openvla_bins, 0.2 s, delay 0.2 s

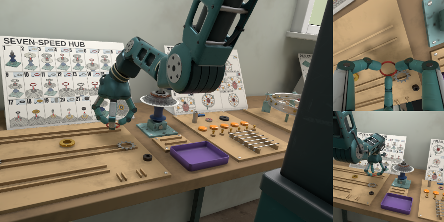R -161 46 834, -11 94 31, 91 22 -36, 35, tips 0 -27 136, 22 13 136, -22 13 136. Base. Camera 367, 11 -94 -32

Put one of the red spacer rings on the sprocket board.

126 138 130 128 130 129 34 128 128 128 128 128 128 128 128 128 128 128 128
